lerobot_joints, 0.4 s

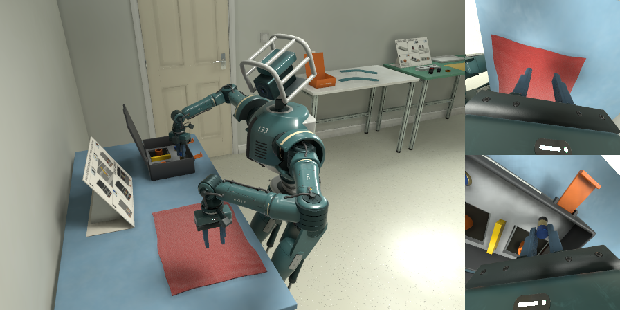R joints 54 93 -69 100 -90 74 -36, 350 -518 87, 1 1 -100, -70 72 0, 21. L joints 91 70 -90 118 91 -91 136, 391 308 168, 0 0 -100, 100 -1 0, 42. Torso joints 416. Base. Camera 596 1190 945, -26 -85 -46, -95 31 -3
{"right_j1.pos": 53.8, "right_j2.pos": 92.7, "right_j3.pos": -69.1, "right_j4.pos": 100.0, "right_j5.pos": -90.5, "right_j6.pos": 73.8, "right_j7.pos": -36.5, "right_grip.pos": 19, "left_j1.pos": 90.9, "left_j2.pos": 70.4, "left_j3.pos": -90.1, "left_j4.pos": 117.5, "left_j5.pos": 90.7, "left_j6.pos": -90.6, "left_j7.pos": 136.3, "left_grip.pos": 38, "t1.pos": 416.2, "forward.pos": 0.0, "left.pos": 0.0, "turn_left.pos": 0.0}

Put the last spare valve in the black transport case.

{"right_j1.pos": 53.0, "right_j2.pos": 92.3, "right_j3.pos": -69.7, "right_j4.pos": 99.6, "right_j5.pos": -90.9, "right_j6.pos": 72.4, "right_j7.pos": -36.2, "right_grip.pos": 0, "left_j1.pos": 90.9, "left_j2.pos": 70.4, "left_j3.pos": -90.1, "left_j4.pos": 117.5, "left_j5.pos": 90.7, "left_j6.pos": -90.6, "left_j7.pos": 136.3, "left_grip.pos": 38, "t1.pos": 416.2, "forward.pos": 0.0, "left.pos": 0.0, "turn_left.pos": 0.0}
